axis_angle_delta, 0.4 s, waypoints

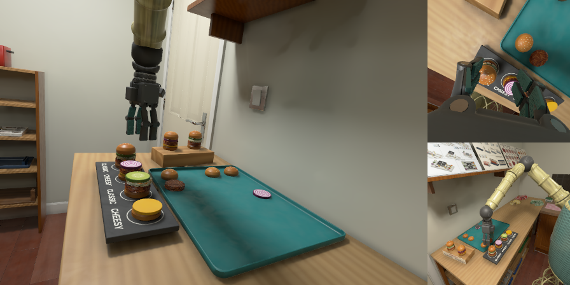R 606 147 142, 0 0 -100, 24 -97 0, 69. Base. Camera 415 -539 285, 54 81 -21, 84 -53 14

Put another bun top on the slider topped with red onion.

position: 4.7 -2.1 -0.6; rotation: 0.01 0.00 1.00 27.7
base: 0.0 0.0 0.0
